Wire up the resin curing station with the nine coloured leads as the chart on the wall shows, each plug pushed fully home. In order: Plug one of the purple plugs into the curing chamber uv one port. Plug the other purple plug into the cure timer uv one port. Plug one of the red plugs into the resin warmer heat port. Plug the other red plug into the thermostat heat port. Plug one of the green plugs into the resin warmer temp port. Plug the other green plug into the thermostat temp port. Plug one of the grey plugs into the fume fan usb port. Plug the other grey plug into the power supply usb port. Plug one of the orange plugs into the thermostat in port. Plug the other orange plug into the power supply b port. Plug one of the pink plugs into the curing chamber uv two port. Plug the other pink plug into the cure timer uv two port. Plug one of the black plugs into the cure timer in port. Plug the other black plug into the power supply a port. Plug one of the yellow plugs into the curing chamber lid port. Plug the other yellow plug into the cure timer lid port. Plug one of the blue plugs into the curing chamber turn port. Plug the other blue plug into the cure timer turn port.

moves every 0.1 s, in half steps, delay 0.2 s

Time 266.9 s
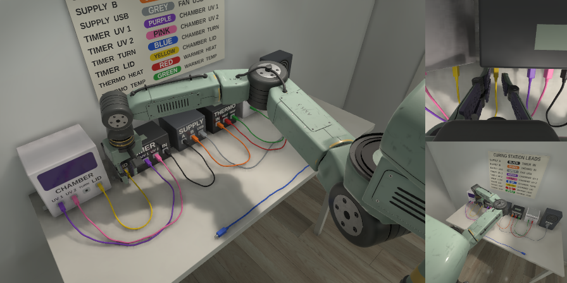C540 R436647395486598516576500565022e532584406

R567470456498456501500e572488522
R581482451496448501500e580500523
R584490448496442501500e584508522
R584496448496442501500e578514517
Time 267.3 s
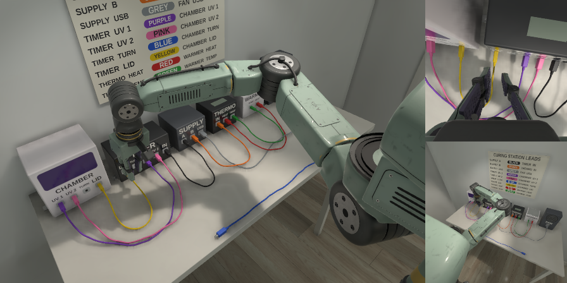C540 R444638390483598513563501577022e541580408

R580498449496442501500e572520514
R580502449494442499500e567524510
R580504449496442498500e566526509
R580504449495440497500e555530505
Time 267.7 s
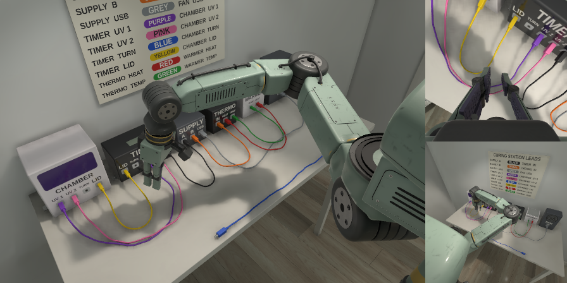C540 R461637379478598502526504597022e558582412

R578506450495440497500e554530503
R578508450495442497500e547532501
R577510449496442498500e543530499
R580514446495440497500e540534499
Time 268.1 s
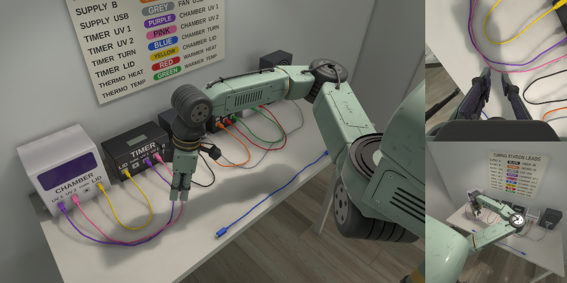C540 R478638368480598490483506598022e571588414

R575516450495450497500e536530497
R569516452496460498500
R551512464499474498500
R525506483
